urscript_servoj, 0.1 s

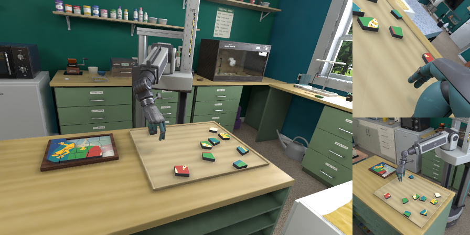R joints 4 76 12 33 -54 -62, 594 52 63, 0 -1 -100, 72 69 -1, 67, tips 15 7 122, 24 88 123, 6 88 123, -9 32 78, -18 33 70. Torso joints 703. Base. Camera 1405 136 490, -92 0 -38, -4 100 9
servoj([0.0727, 1.3267, 0.012, 0.5703, -0.9497, -1.0878])
rq_move(73)
set_thumb([0.015, 0.007, 0.122])
set_index([0.024, 0.088, 0.123])
set_middle([0.006, 0.088, 0.123])
set_ring([-0.009, 0.032, 0.078])
set_little([-0.018, 0.033, 0.070])
set_torso([0.703])
set_base([0.000, 0.000, 0.0000])

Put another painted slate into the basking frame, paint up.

servoj([-0.0170, 1.3251, 0.009, 0.6027, -0.9987, -1.1689])
rq_move(71)
set_thumb([0.015, 0.006, 0.122])
set_middle([0.006, 0.089, 0.122])
set_little([-0.017, 0.033, 0.070])
